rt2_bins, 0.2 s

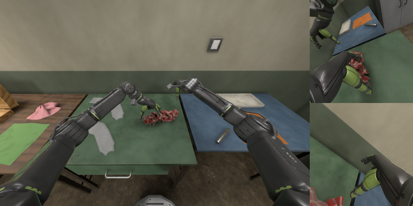R 721 -150 987, 33 4 -94, 94 7 34, 96, tips 15 -12 123, 23 106 124, 6 106 125, -10 40 66, -21 39 60. L 540 28 931, -13 -3 -99, -26 97 1, 96, tips 15 12 123, 23 -106 124, 6 -106 125, -10 -40 66, -22 -38 60. Base. Head 0 41. Camera 109 -1 1411, 75 0 -66, 0 -100 0

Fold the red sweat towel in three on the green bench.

0 116 120 108 139 155 99 0 128 128 128 128 128 128 128 128 128 128 128 128 128 128 128 128 128 128 128 128 128 0 128 128 128 128 128 128 128 128 128 128 128 128 128 128 128 128 128 128 128 128
